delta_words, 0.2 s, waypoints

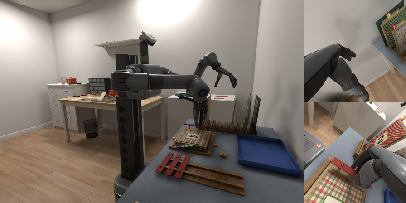R 232 285 795, -6 100 -6, 45 8 89, 15, tips 17 31 123, 25 62 124, 6 63 124, -14 42 56. L 503 116 1097, 0 100 0, -89 0 46, 96, tips 17 13 122, 29 -106 123, 6 -107 125, -18 -107 121. Base. Camera 348, -1 19 98, 100 3 0

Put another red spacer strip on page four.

R left 1 down 5 away 1 tipnear 1 close 15t501511497i499494498m500496498r500500500 L right 0 B500500500
